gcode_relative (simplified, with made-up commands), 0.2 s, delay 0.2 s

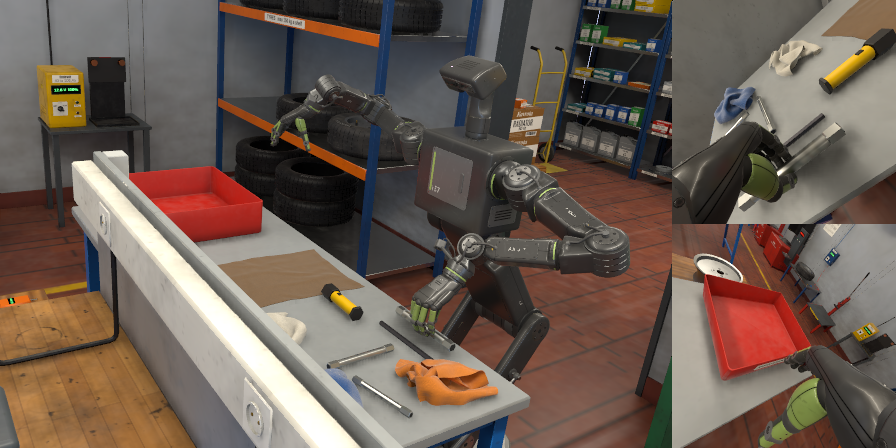R 324 -508 1135, 1 0 -100, 65 -76 1, 96, tips 15 -12 123, 21 106 124, 4 106 125, -13 107 122, -28 104 102. L 364 265 884, 0 -1 -100, -100 5 0, 14, tips 16 -30 124, 21 -59 126, 4 -58 126, -13 -58 121, -27 -55 109. Base. Camera 1355 1310 1670, -52 -77 -36, -84 53 8

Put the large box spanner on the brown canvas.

T1 G91 G1 X-0.2 Y-0.3 Z-0.1
T2 G91 G1 X9.2 Y-30.8 Z16.6 A0.0 B0.0 C0.0 S0.0
